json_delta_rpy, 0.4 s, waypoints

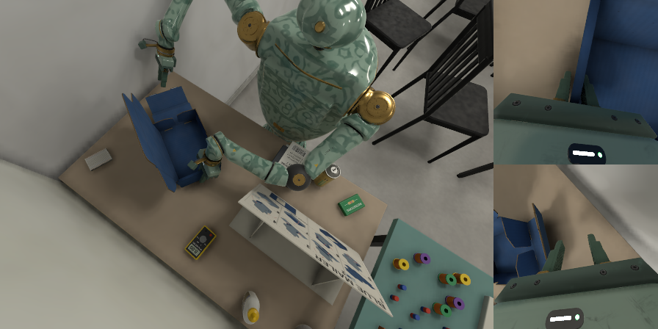R 345 -523 85, 50 3 -86, -39 -88 -26, 45. L 541 -100 23, 46 -9 -88, -40 -91 -11, 19. Base. Camera 662 172 897, -31 -18 -93, -65 76 7

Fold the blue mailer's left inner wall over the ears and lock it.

{"right": {"position": {"x": 2.6, "y": 0.0, "z": -0.8}, "rotation": {"roll": -0.1, "pitch": 0.1, "yaw": -0.1}}, "left": {"position": {"x": 3.0, "y": 2.6, "z": -24.0}, "rotation": {"roll": -0.9, "pitch": -2.0, "yaw": 0.4}}}
